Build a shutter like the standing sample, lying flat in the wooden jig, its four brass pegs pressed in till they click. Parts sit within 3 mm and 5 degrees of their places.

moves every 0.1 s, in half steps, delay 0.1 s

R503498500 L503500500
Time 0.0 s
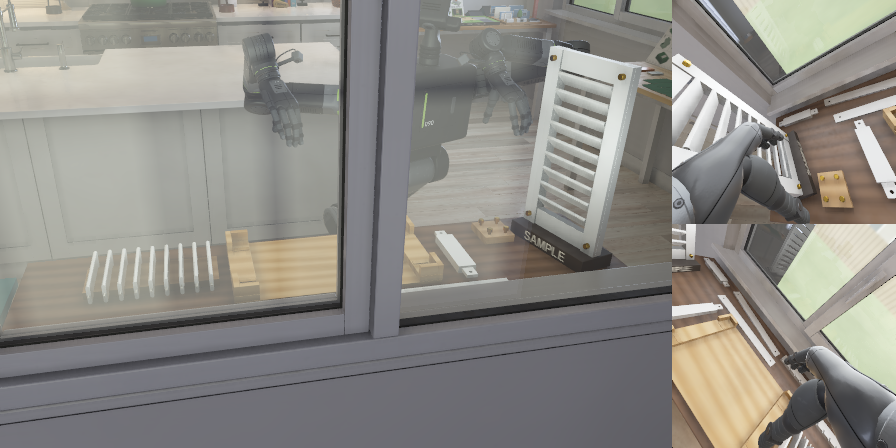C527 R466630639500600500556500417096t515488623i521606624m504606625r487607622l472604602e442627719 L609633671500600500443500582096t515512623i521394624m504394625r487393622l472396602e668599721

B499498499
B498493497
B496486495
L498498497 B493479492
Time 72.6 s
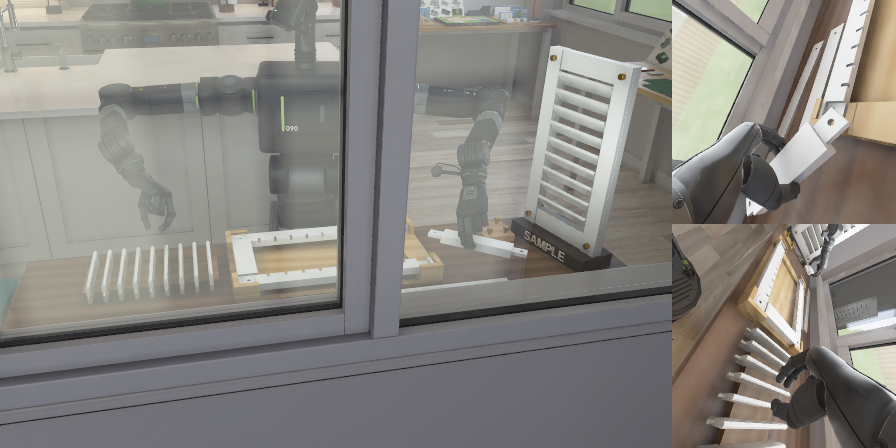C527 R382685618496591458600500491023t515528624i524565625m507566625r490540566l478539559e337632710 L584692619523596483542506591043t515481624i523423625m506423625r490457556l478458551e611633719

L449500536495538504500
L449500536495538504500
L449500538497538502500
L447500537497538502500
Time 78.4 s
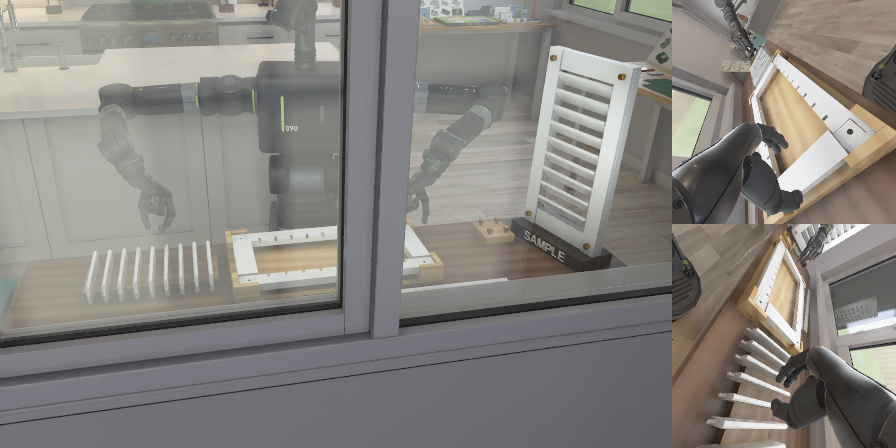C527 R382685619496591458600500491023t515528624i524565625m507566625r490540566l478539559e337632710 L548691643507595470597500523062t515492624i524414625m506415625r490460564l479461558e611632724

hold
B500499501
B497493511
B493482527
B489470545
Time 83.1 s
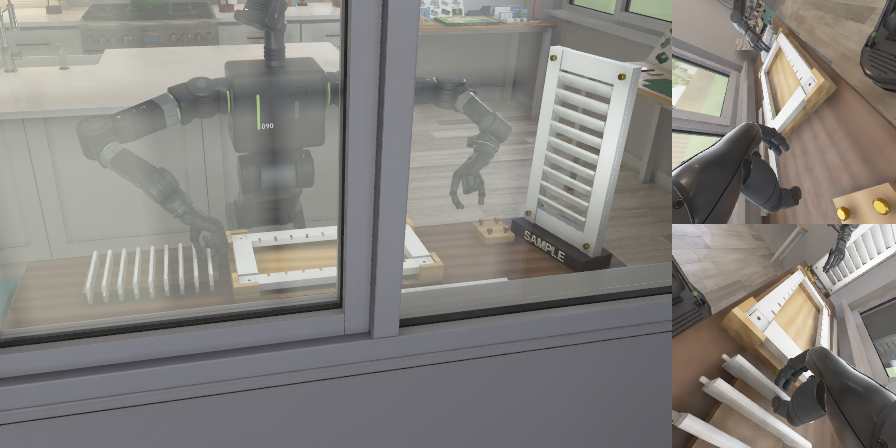C527 R417705612504598479597500523012t515532624i524559626m507560625r490540566l478539559e336643664 L591686661516591461592500540053t515487624i524419626m506419625r490460566l478461559e586633759

Rt500503501i500494500m500495500
Rt500501501i500495500m500495500 L500498500
Rt500499500i500499499m500495500
Rt500505498i499496498m500499499
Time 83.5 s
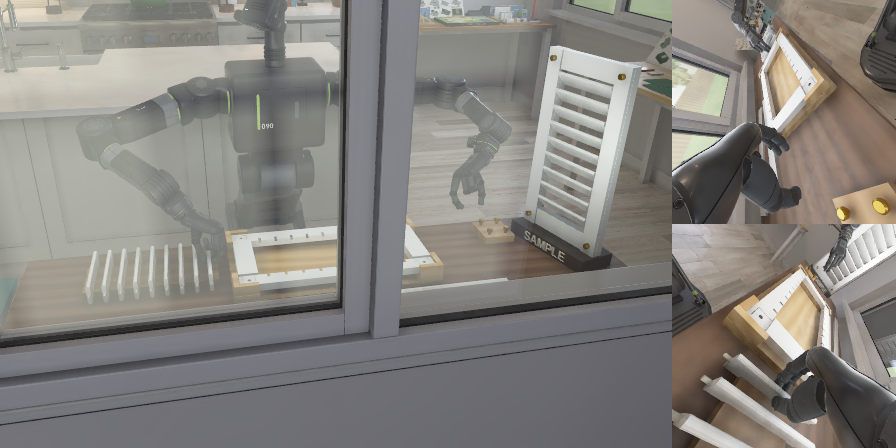C527 R417705612505598479597500523008t515532625i524554626m507555626r490540566l478539559e336644664 L591686661516591461592500540053t515487624i524419626m506419625r490460566l478461559e586633759

Rt501513496i499494498m499498498r500500498l501500499
R497496500t501520494i498492498m499495497r500500497l501500497
R497490500t502520493i498490496m499493496
R498476501t502518494i497489496m500492496r500500497l501500497
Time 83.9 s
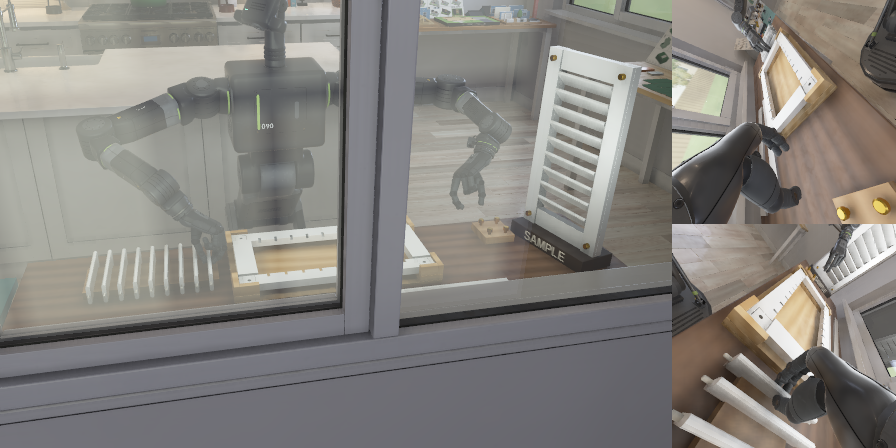C527 R417705612504598479597500523005t515535624i524555626m506555625r490540564l479539557e336644664 L591686661516591461592500540053t515487624i524419626m506419625r490460566l478461559e586633759

R500460500r500500497
R506440501r500500497l500500498
R519430505502500499500
R554446513r500500497l500500498
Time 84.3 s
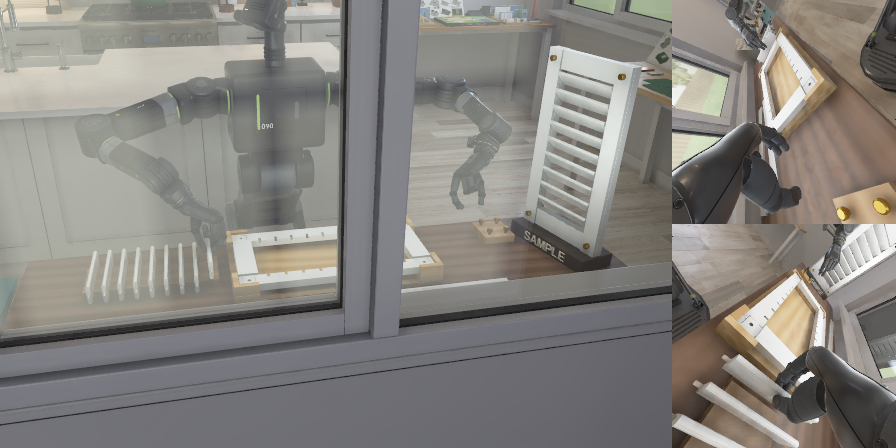C527 R418695612505598479597500523005t515534624i524554626m507555625r490540560l479539554e335641664 L591686661516591461592500540053t515487624i524419626m506419625r490460566l478461559e586633759

R587470520502500496500e539500459
R606488523e551506452
R608496524502500496500r499501498l500501499e560512450
R610498525501500494500e564512452
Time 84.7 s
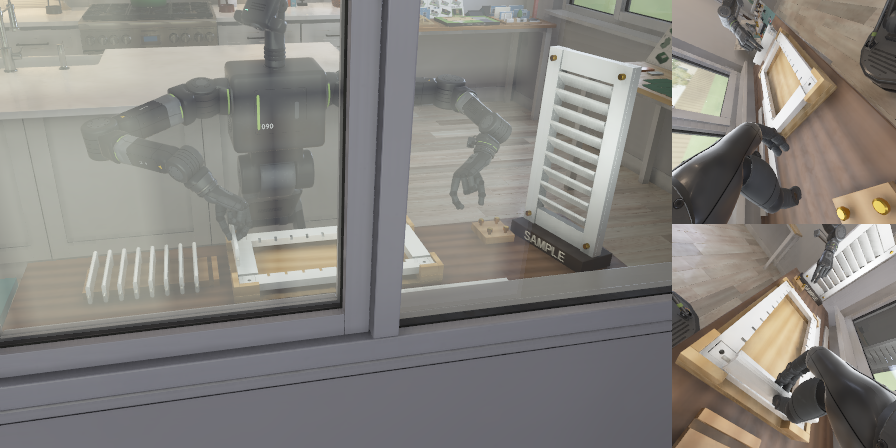C527 R440690616507598481597498523005t515534624i524554626m507555625r490540558l479540553e346642654 L591685661516591461592500540053t515487624i524419626m506419625r490460566l478461559e586633759

R608498526501500494500e568512454
R605498526r500502499l500501499e570510457
R605498526499500496500e577510459
R605498526501500494500e581510464
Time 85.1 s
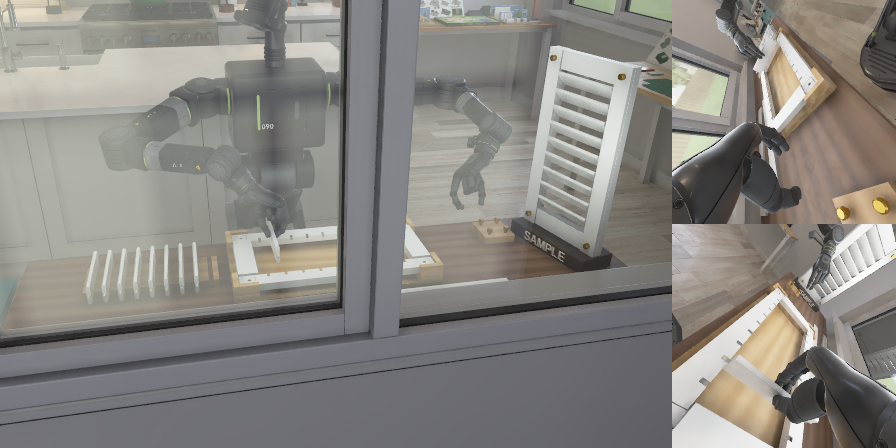C527 R460690621509598481597495522005t515534624i524554626m507555625r490542556l478541551e357644646 L591686660516591462592500540053t515487624i524419626m506419625r490460566l478461559e586633759

R607498525501500494500e586510467
R606498523501500494500e588510473
R605498526501500494500e592508478
R605498526501500494500
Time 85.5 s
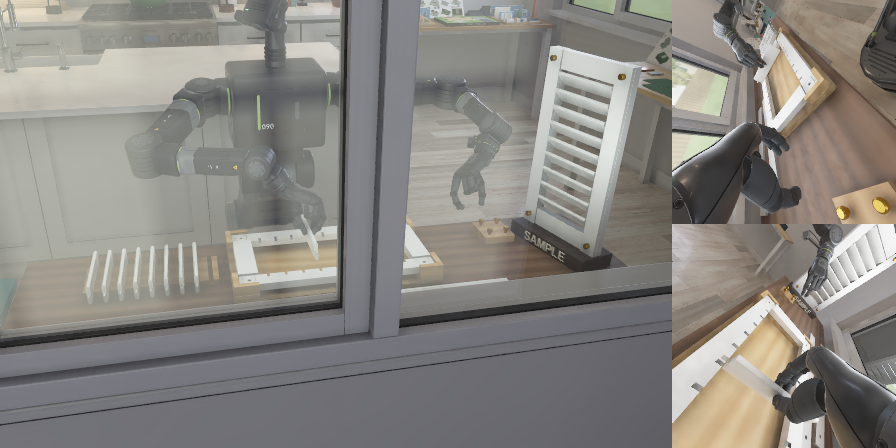C527 R484690626512598482597492523005t515535624i524554626m507555625r490543556l478541551e376646639 L591686660516591462592500540053t515487624i524419626m506419625r490460566l478461559e586633759

R605498526
R605498526499500496500
R605496526499500493500
R604496525e599502508
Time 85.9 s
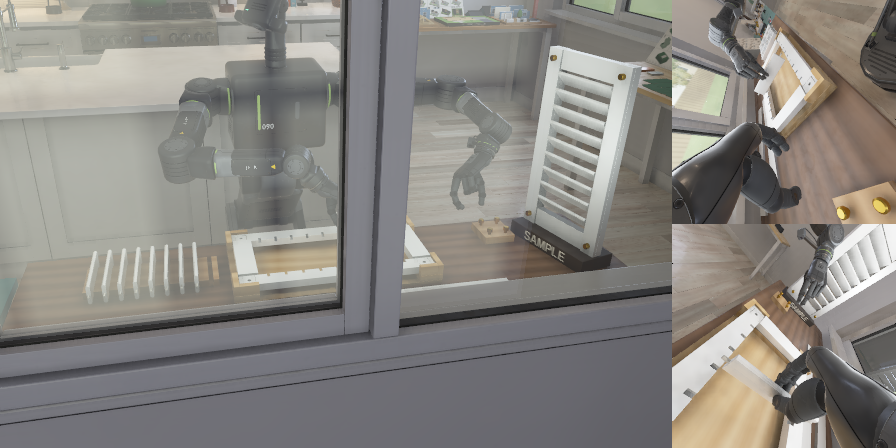C527 R507690631515597483597489523005t515535624i524554626m507555625r490543556l478541551e397647636 L591686660516591462592500540053t515487624i524419626m506419625r490460566l478461559e586633759

R604498525501500494500e601498514
R601498524
R589502521499500496500
R560512514499500496500
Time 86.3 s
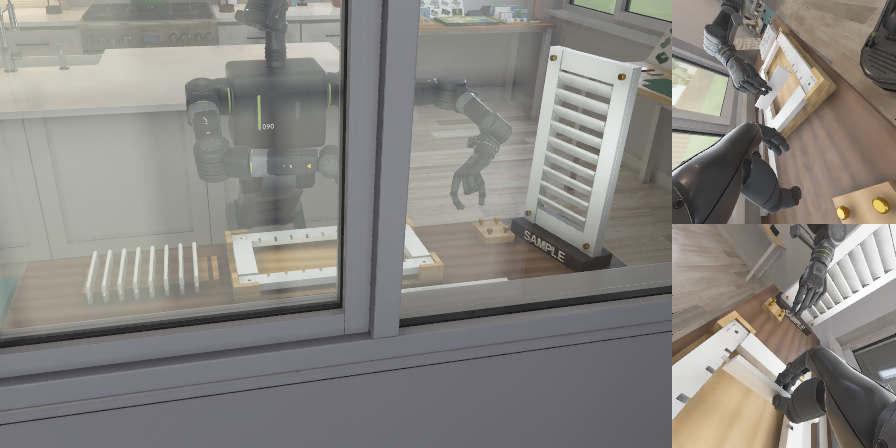C527 R530690636518597484596486523005t515535624i524554626m507555625r490543556l478541551e418648639 L592686660516591462592500540053t515487624i524419626m506419625r490460566l478461559e586633759

R528524506
R506518501
hold
hold
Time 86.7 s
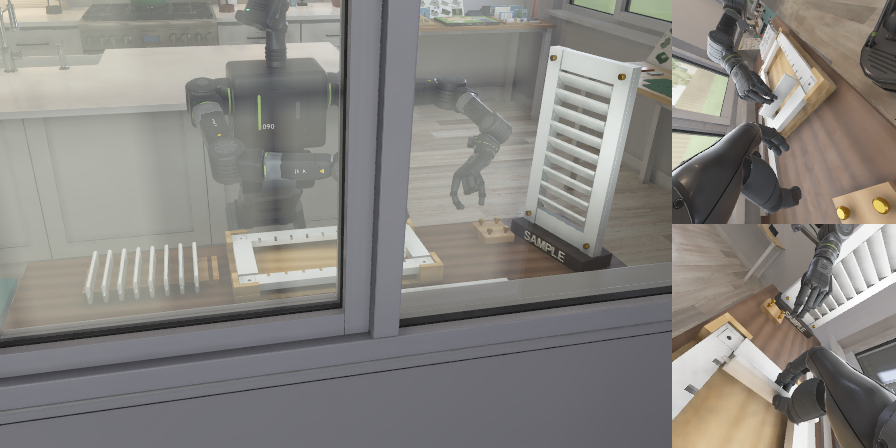C527 R536694637519597484596485523005t515535624i524554626m507555625r490543556l478541551e426650642 L591686660516591462592500540053t515487624i524419626m506419625r490460566l478461559e586633759

hold
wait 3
R496496501
hold
hold
